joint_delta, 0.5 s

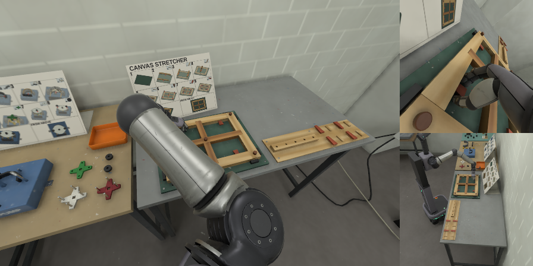R joints 111 6 -32 70 -8 -57 118, 473 -443 20, 4 -3 -100, -68 -73 -1, 31, tips 12 17 105, 20 61 106, 6 60 106, -8 35 51. Torso joints 776. Base. Head -56 48. Camera 95 -67 589, 37 -55 -74, -83 -56 0

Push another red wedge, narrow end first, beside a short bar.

R534491492523497490489500t500500500i500501499m500500500r500499503 B500500500
